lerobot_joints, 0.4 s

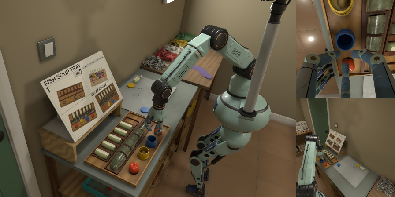R joints -53 49 83 -8 45 96, 331 473 101, 0 -1 -100, 80 -60 1, 28, tips 0 -22 147, 19 11 146, -19 11 147. Torso joints 291. Base. Camera 95 1321 885, 27 -78 -56, -91 -40 11
{"j1.pos": -53.5, "j2.pos": 49.0, "j3.pos": 82.7, "j4.pos": -8.3, "j5.pos": 45.0, "j6.pos": 96.1, "grip.pos": 19, "thumb_x.pos": 0.0, "thumb_y.pos": -21.7, "thumb_z.pos": 146.7, "index_x.pos": 18.8, "index_y.pos": 11.2, "index_z.pos": 146.4, "middle_x.pos": -19.0, "middle_y.pos": 10.9, "middle_z.pos": 146.9, "t1.pos": 291.2, "forward.pos": 0.0, "left.pos": 0.0, "turn_left.pos": 0.0}

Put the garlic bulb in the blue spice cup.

{"j1.pos": -48.7, "j2.pos": 46.0, "j3.pos": 87.7, "j4.pos": -8.2, "j5.pos": 42.5, "j6.pos": 91.5, "grip.pos": 27, "thumb_x.pos": 0.0, "thumb_y.pos": -26.8, "thumb_z.pos": 146.7, "index_x.pos": 23.8, "index_y.pos": 13.2, "index_z.pos": 146.4, "middle_x.pos": -24.0, "middle_y.pos": 13.9, "middle_z.pos": 146.9, "t1.pos": 291.2, "forward.pos": 0.0, "left.pos": 0.0, "turn_left.pos": 0.0}
